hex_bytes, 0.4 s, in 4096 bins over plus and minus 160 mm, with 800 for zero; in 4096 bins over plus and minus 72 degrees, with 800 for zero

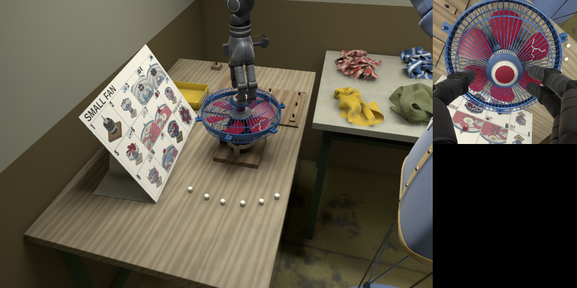R 49 555 951, 0 100 -2, 22 -2 -97, 83, tips 0 -59 177, 15 46 176, -15 47 177. Base. Camera 782, -3 62 78, 100 4 0

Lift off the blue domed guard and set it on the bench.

8017F786A800800800A4A8008A979380079877680076E75C800800800
